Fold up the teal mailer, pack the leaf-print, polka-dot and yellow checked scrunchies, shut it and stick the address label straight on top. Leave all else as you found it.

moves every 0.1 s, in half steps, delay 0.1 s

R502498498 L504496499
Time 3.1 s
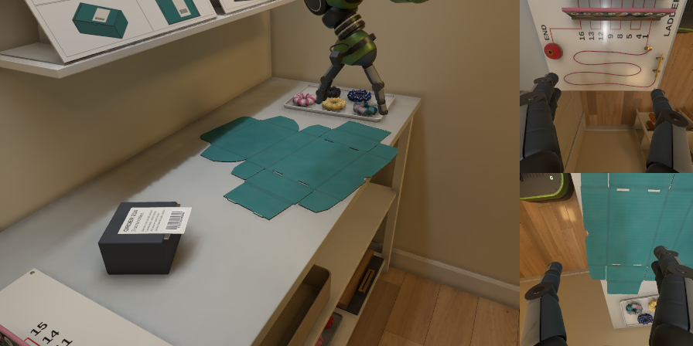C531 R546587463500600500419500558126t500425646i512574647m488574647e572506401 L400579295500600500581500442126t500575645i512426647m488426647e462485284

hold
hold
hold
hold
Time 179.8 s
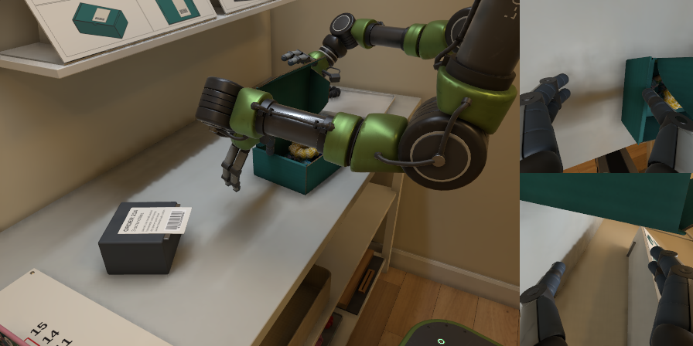C531 R511590508428514432514407466121t500430645i512569647m488569647e614553477 L490612440496594535566476571105t500562645i512440647m488440647e557565368

R442544450518458502500
R461532460514470502500
Lt500490502
R493508489
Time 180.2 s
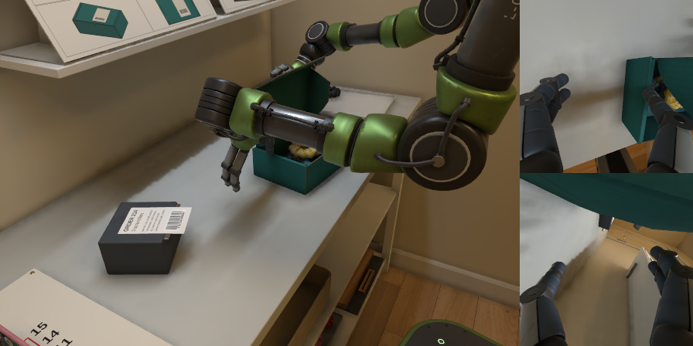C531 R503596501443519420523410462121t500430645i512569647m488569647e600543484 L490612440496594535566476571106t500563646i512440647m488440647e557565368

hold
hold
hold
R511500491 Lt500490502
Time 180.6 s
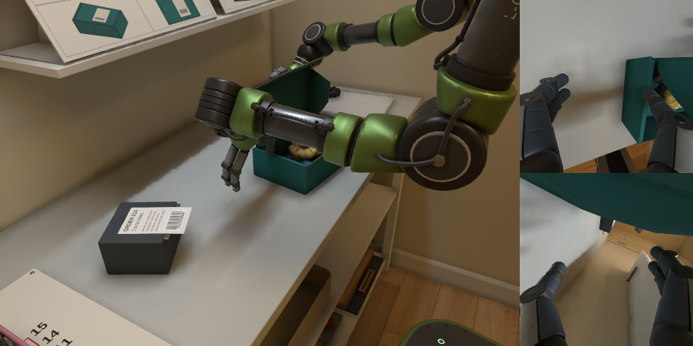C531 R503597500445520419524411462121t500430645i512569647m488569647e598541484 L490612440496594535566476571106t500562646i512440647m488440647e557565368

R525498481502498500500
R540498471504496501500
R549496464508494499500
R551496462514488500500
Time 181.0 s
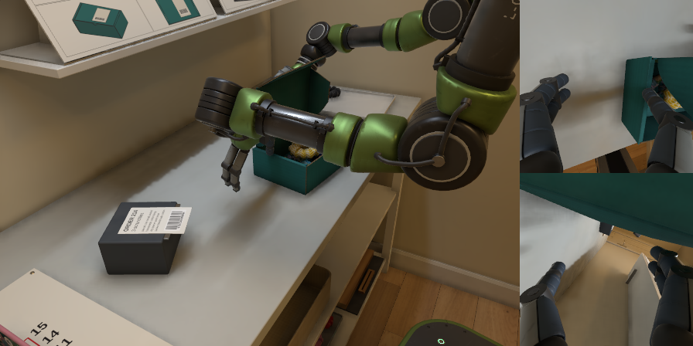C531 R506597498446521419524411461121t500430645i512569647m488569647e602545482 L490612440496594535566476571106t500562646i512440647m488440647e557565368

R549496462520482501500
R547500464528476500500
R545502466532474500500 Lt500489501
R543508465534470501500
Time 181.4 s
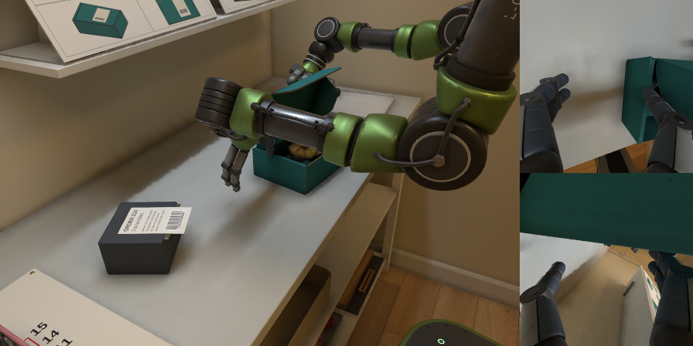C531 R513597492453531417527416453121t500430645i512567647m488569647e609552475 L490612440496594535566476571106t500562646i512440647m488440647e557565368

R541512467534470501500i500503499
R536516471530474502500
R529518476526478501500
R525520479520482501500i500503499
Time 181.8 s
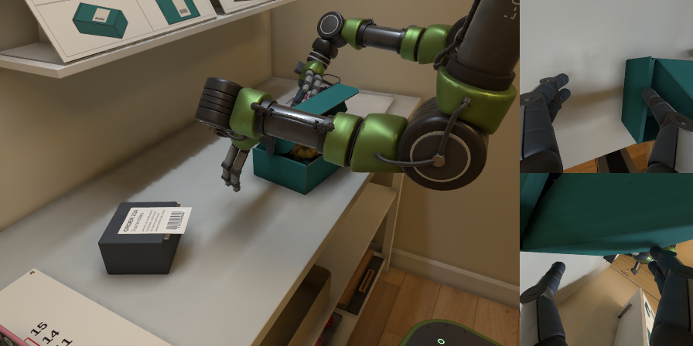C531 R519599488464545418535425444121t500430645i512568647m488569647e612555470 L490612440496594535566476571105t500562645i512440647m488440647e557565368

R521520481516486500500 L502512498
R516514486512490502500 L502504498
L502494498t500490503
R504504497 L502484498493500505500
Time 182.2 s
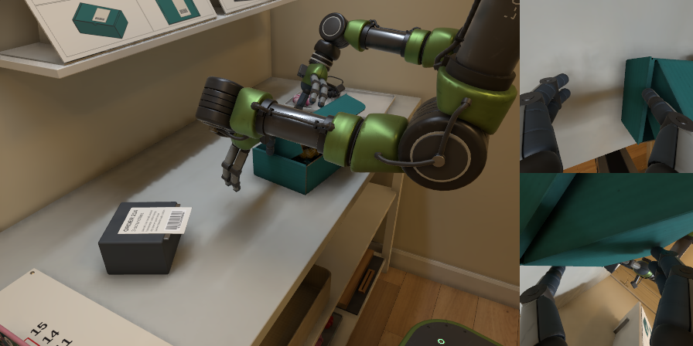C531 R523602485470552420539430440122t500430645i512569646m488569647e614557467 L490612440496594535566477571105t500561645i512440647m488440647e557565368

L501476496
L497464494
R502498498500500500500 L495452489t500497499i500503500m500503500
Ri500498501 L502440486500494502500t500494498i500511500m500511500
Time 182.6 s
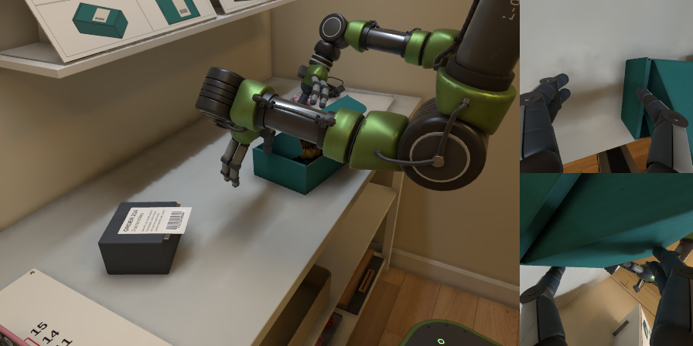C531 R523602485471552420540430440123t500430645i512572646m488569647e615557466 L490609440494594532567479572096t500553648i512440647m488440647e557565368

L512432483502488502500t500495498
Ri500497501 L528430488502482502500t500492497i500511500m500511500
Ri500497501 L543432494504478503500t500490490i500511496m500511496
Ri500496502 L558438502504478503500t500488486i500511493m500511493
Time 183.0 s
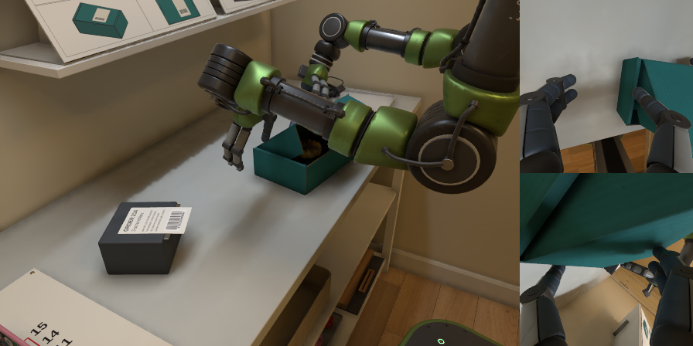C531 R523602485471552420539430440123t500430645i512571646m488569647e615557466 L491599438491594532562480576077t500545645i512451647m488451647e560565367

L570446505502478502500t500489486i500512488m500512488
Ri500495502 L577454510502480502500t500496494i500511487m500511487
L579460515502480502500t500497496i500504493m500504493
Ri500495501 L582466517501480504500i500504495m500504495
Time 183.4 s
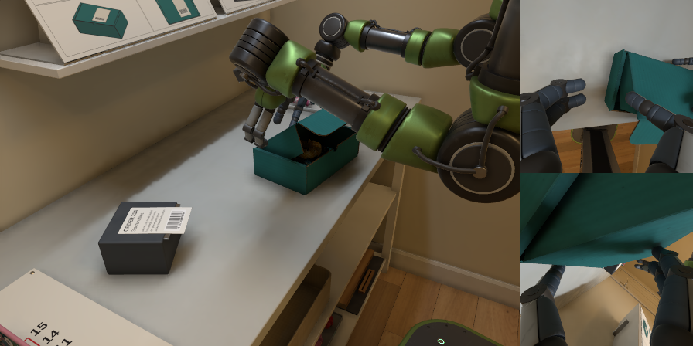C531 R523602485471552420539430440122t500430645i512571647m488569647e615557466 L501591439486594532554480582050t500534631i512467634m488467634e568566362

Ri500495501 L584470519501480504500t500495497i500502501m500502501
Ri500495501 L586476520501482504500t500499499i500502498m500502498
L586482520501482504500t500494498i500504498m500504498
L588488522501482504500t500502500i500500498m500500498
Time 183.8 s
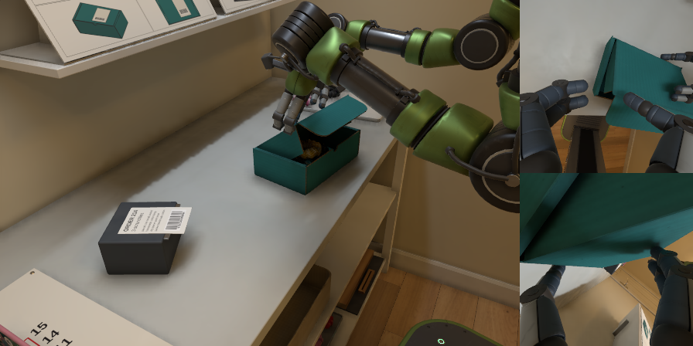C531 R523602485471552420539430440121t500430645i512569647m488569647e614557466 L514587442481593531545481587045t500531629i512469632m488469632e577566356

L588496522501482504500
L588502524501482504500t500503501
L585510526501482504500
L583516527503482504500
